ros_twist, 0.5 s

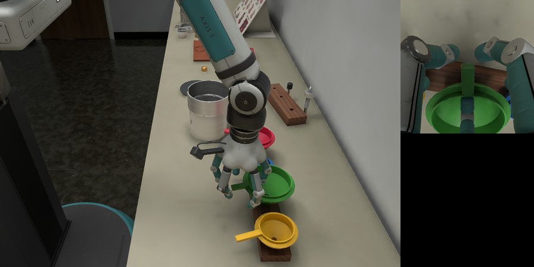R 608 -206 851, -4 -1 -100, 65 76 -4, 71, tips 0 -27 147, 25 -8 147, 32 45 147, -29 40 147, -53 -17 147. Base. Camera 526 -740 1413, 0 80 -61, 100 0 0

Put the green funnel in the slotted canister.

twist: {linear: {x: 0.000, y: 0.000, z: 0.000}, angular: {x: 0.00, y: 0.00, z: 0.00}}
gripper: {position: 0.043}
thumb: {thumb_x: 0.000, thumb_y: 0.030, thumb_z: -0.002}
index: {index_x: -0.031, index_y: 0.008, index_z: -0.005}
middle: {middle_x: 0.000, middle_y: 0.000, middle_z: 0.000}
ring: {ring_x: 0.024, ring_y: -0.033, ring_z: -0.002}
little: {little_x: 0.000, little_y: 0.000, little_z: 0.000}
cmd_vel: {linear: {x: 0.000, y: 0.000}, angular: {z: 0.000}}
